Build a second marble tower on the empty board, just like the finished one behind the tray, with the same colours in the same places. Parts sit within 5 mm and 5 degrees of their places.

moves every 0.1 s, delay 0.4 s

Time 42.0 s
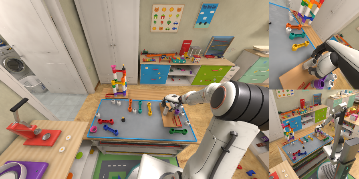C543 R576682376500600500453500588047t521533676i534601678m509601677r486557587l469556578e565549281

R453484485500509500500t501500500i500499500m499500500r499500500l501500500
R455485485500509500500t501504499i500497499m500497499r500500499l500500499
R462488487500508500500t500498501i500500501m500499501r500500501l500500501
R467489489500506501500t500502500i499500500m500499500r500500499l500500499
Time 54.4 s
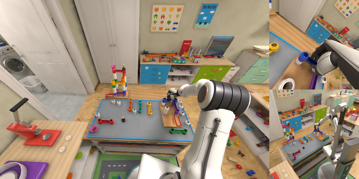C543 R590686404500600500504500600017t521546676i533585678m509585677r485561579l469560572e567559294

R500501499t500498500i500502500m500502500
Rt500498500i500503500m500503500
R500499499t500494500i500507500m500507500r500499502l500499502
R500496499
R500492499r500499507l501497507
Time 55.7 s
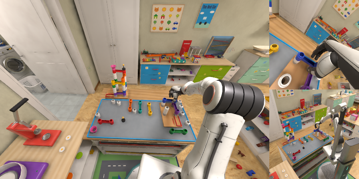C543 R594675400500600501504499600047t522532676i534601678m509601678r486557591l469556582e567554289

R523536475
R521534480
R519529484
R515521488500500499500
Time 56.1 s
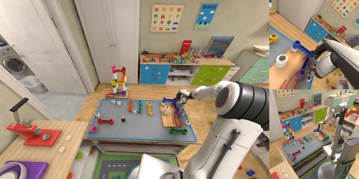C543 R608678386500600500504500600051t521530677i534602678m509603678r486557594l469555584e571552282

R510515492
R505508495
R501502498
hold
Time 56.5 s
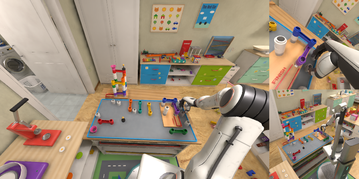C543 R617692378499600500503500600051t522530677i534602678m509603678r486557594l469555584e578556284

hold
R499508500
R499515500
R499520500
R500521500t500504500i500497500m500497500
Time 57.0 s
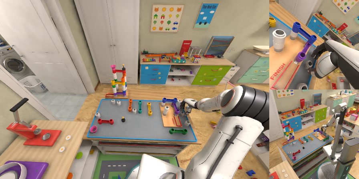C543 R619694377500600500503500600051t522530677i534602678m509603678r486557594l469555584e581558285

R500519499t500510500i500492500m500492500
R500514498t500513500i500488500m500488500
R500508499t500503499i500499500m500499500
R499504499t500507498i500497499m500497499r500500498l501500498
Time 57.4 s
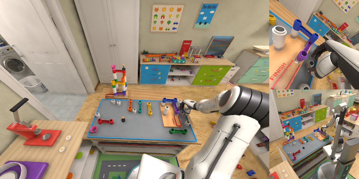C543 R619699377500600499503501600051t522530677i534602678m509603678r486557594l469555584e582560288

R499502499t501510497i499496498m500497498r500500496l501501496
Rt501513497i499493498m500493498r500500496
Ri499494499r500500496l501501496
Rr500500496l501501497
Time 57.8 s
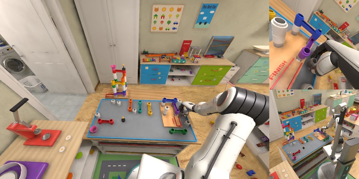C543 R619706377500600500503500600033t522540677i534594678m509593678r486557594l469555584e584563290

Rr500501496l501501497
Rr500501496l500501497
R500500499r500501496l500501497
R500494499
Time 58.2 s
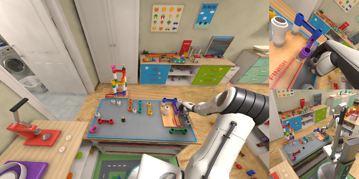C543 R619706377500600500503500600030t522542676i534594677m509593677r486557589l470556580e584564291

R499486499t500510498r500501496l500501497
R498477499
R497470499
R495464499500498500500r499502498l500501499
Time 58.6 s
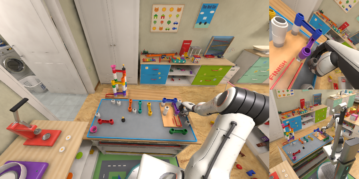C543 R619706377500600500503500600030t522542676i534594678m509593677r486558584l470558576e584564291

R491461498500497500500
R483462497499495500500
R476466497499493501500
R474474497499492501500
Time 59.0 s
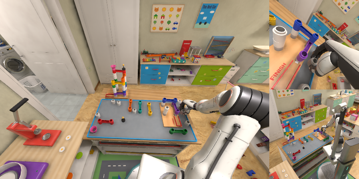C543 R618696377500600500504500600030t522542676i534594678m509593677r486559581l469559573e581558286

R475484496499492501500
R480493497500494501500
R487500498500496501500
R493503499500497501500
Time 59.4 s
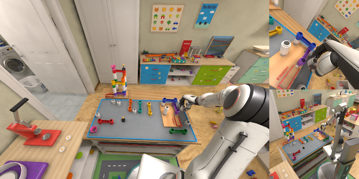C543 R612680376501600500496500600030t522542676i534594678m509593677r485560580l469560573e573550278

hold
hold
hold
hold
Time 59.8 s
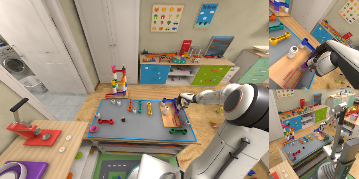C543 R603675375500600500487500599030t522542676i534594678m509593677r485560580l469560573e570548275

hold
R501500499
hold
hold
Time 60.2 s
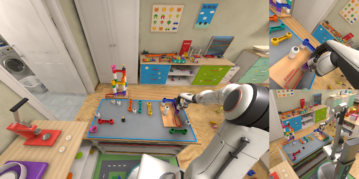C543 R603676376500600500486500599030t522542676i534594678m509593677r485560580l469560573e570548276

hold
R499506498
R499511498
R499514499
R500514499
R500512499
